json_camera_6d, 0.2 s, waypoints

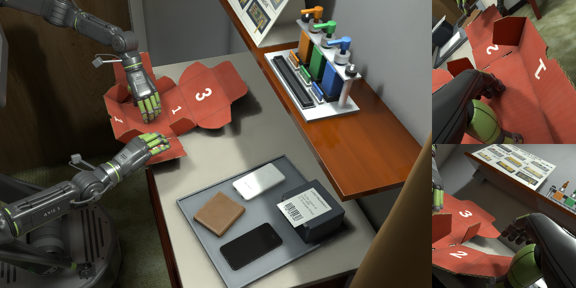R -176 23 1223, 51 7 86, 49 -85 -22, 72, tips 16 2 124, 21 89 126, 4 89 125, -12 90 122, -28 92 108. L -244 -108 1429, -1 69 72, -50 -63 60, 75, tips 15 -2 125, 21 -94 125, 4 -91 125, -12 -95 122, -28 -95 106. Base. Camera 1781, 1 -69 -72
{"right": {"position": [-0.176, 0.023, 1.223], "rotation": [-0.708, -0.528, 0.469, 0.485, -0.846, -0.219], "gripper": 0.072, "thumb": [0.016, 0.002, 0.124], "index": [0.021, 0.089, 0.126], "middle": [0.004, 0.089, 0.125], "ring": [-0.012, 0.090, 0.122], "little": [-0.028, 0.092, 0.108]}, "left": {"position": [-0.244, -0.108, 1.429], "rotation": [-0.866, 0.356, -0.350, -0.499, -0.630, 0.595], "gripper": 0.075, "thumb": [0.015, -0.002, 0.125], "index": [0.021, -0.094, 0.125], "middle": [0.004, -0.091, 0.125], "ring": [-0.012, -0.095, 0.122], "little": [-0.028, -0.095, 0.106]}, "base": [0.000, 0.000, 0.000]}

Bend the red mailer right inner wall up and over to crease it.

{"right": {"position": [-0.177, -0.022, 1.212], "rotation": [-0.708, -0.526, 0.471, 0.494, -0.846, -0.201], "gripper": 0.070, "thumb": [0.015, 0.004, 0.124], "index": [0.021, 0.089, 0.126], "middle": [0.004, 0.089, 0.125], "ring": [-0.012, 0.090, 0.122], "little": [-0.027, 0.092, 0.109]}, "left": {"position": [-0.247, -0.104, 1.434], "rotation": [-0.867, 0.350, -0.355, -0.498, -0.634, 0.592], "gripper": 0.079, "thumb": [0.015, 0.000, 0.125], "index": [0.021, -0.094, 0.126], "middle": [0.004, -0.094, 0.125], "ring": [-0.012, -0.095, 0.122], "little": [-0.028, -0.095, 0.106]}, "base": [0.000, 0.000, 0.000]}
